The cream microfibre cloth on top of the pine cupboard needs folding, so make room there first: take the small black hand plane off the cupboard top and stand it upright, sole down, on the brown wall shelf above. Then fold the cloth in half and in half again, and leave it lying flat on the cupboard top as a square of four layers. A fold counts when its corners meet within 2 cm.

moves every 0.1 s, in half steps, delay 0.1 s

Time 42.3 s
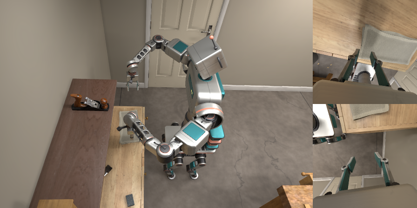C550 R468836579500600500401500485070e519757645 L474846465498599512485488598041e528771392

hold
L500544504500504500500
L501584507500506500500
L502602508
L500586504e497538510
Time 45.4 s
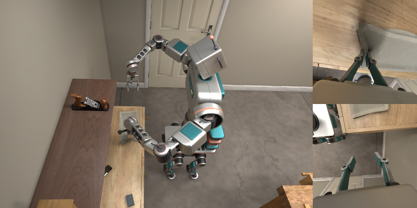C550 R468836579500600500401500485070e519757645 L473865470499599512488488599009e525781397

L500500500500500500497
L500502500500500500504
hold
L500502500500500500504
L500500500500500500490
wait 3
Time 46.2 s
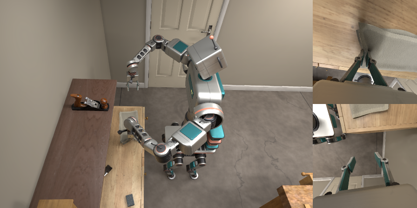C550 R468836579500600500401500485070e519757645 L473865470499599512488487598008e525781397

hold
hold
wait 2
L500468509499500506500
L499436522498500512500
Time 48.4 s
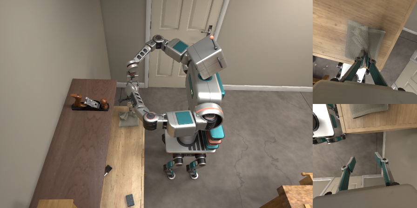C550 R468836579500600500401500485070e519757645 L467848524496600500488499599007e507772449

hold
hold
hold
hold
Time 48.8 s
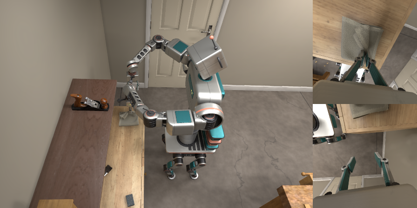C550 R468835579500600500401500485070e519757645 L466851527500600501488499599007e507774453

hold
hold
hold
L500502500498500499500
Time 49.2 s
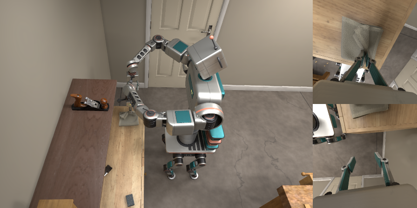C550 R468836579500600500401500485070e519757645 L466851527500600501488499599007e507774453

hold
L500500500
hold
hold
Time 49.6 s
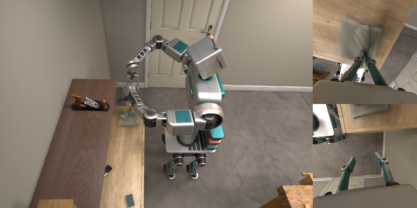C550 R468836579500600500401500485070e519757645 L466851527500600500488500599007e507774454

hold
hold
hold
hold
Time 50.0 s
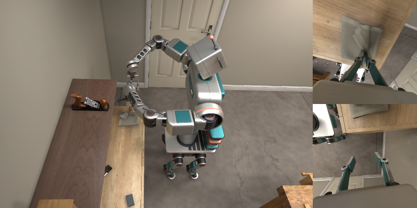C550 R468836579500600500401500485070e519757645 L466851527500600500488500599007e507774454

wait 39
L498520504
L499538506
L499548511
L499540511500500500510
L500524509500500500507
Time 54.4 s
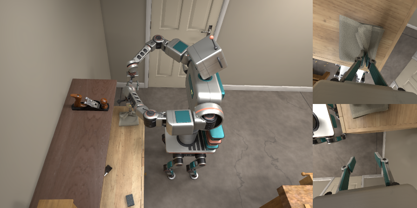C550 R468836579500600500401500485070e519757645 L466856528501600500488500599007e507777455

L499512506
hold
L498500504499500502510
L498498508
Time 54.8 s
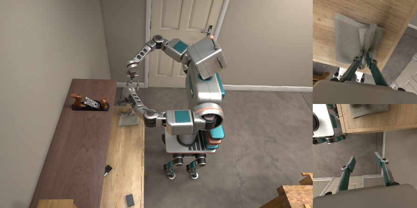C550 R468836579500600500401500485070e519757645 L466859529501600500488500599014e508779457

L499492515
L497470521
L497444521500500500540
L498420517500500500540
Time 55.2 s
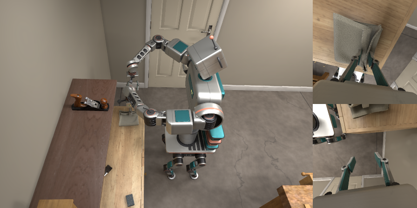C550 R468836579500600500401500485070e519757645 L466858531500600500488500599024e508778459

L500406509500500500540
L502390501500500500540
L503386495500500500540
L504414493501500498540
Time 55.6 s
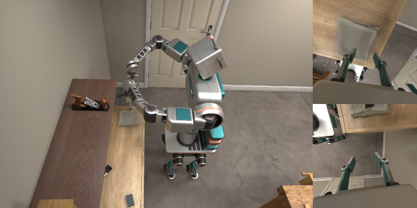C550 R468836579500600500401500485070e519757645 L465845533500600500488500599064e507769460

L503454495501500498540
L501486498
hold
hold
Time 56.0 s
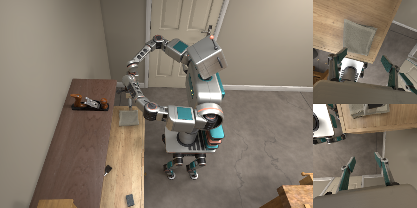C550 R468836579500600500401500485070e519757645 L466832532500600500488500599119e507762459

hold
hold
hold
hold
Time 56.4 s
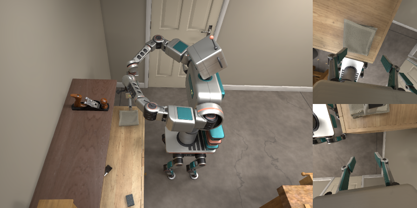C550 R468836579500600500401500485070e519757645 L466832532500600500488500599119e507762459

hold
hold
hold
hold
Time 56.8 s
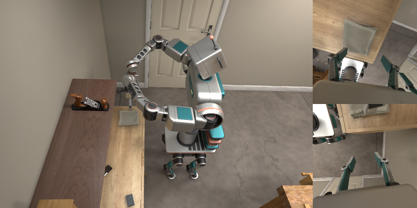C550 R468836579500600500401500485070e519757645 L466832532500600500488500599119e507762459

done
